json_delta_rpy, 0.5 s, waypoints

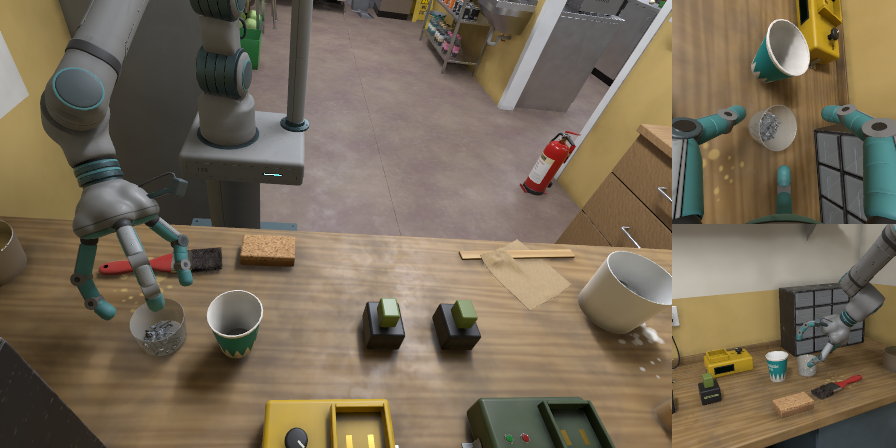R 632 -29 97, 58 38 -72, 78 -53 35, 117, tips 0 -69 179, 59 34 179, -59 34 179. Camera 989 174 609, -72 14 -68, 6 99 13

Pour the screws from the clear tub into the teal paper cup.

{"arm": {"position": {"x": 29.0, "y": 17.8, "z": -42.5}, "rotation": {"roll": 0.1, "pitch": -0.2, "yaw": -0.1}, "grip": 0.64, "index": {"index_x": 0.0, "index_y": 0.9, "index_z": -0.5}, "middle": {"middle_x": -0.8, "middle_y": -0.2, "middle_z": 0.2}}}
